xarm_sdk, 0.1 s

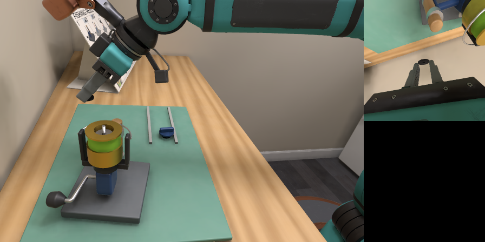R 795 -386 186, 56 -29 -78, 46 89 0, 26. Base. Camera 881 82 408, -49 -70 -52, -85 51 11
arm.set_servo_cartesian([795.0, -386.2, 186.4, -179.8, 39.0, 152.6])
arm.set_gripper_position(198)
base.move(0.0, 0.0, 0.0)

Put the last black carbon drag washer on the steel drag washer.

arm.set_servo_cartesian([797.0, -324.3, 211.3, -180.1, 39.1, 156.4])
arm.set_gripper_position(183)
base.move(0.0, -0.1, 0.0)
